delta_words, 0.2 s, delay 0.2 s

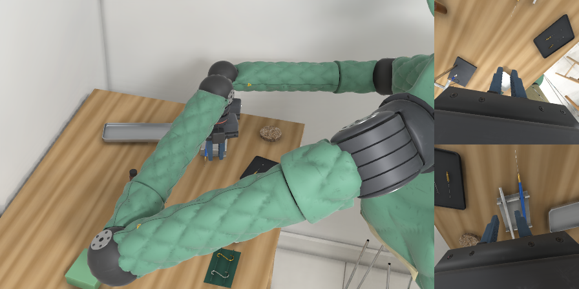R 44 1183 1518, 0 100 0, -100 0 7, 35. L 26 1080 1292, 2 100 4, 98 -2 17, 18. Camera 2053, 2 63 78, 100 -3 0

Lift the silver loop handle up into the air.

R right 1 down 4 close 11 L right 85 down 56 away 32 tipnear 1 cw 17 tipleft 1
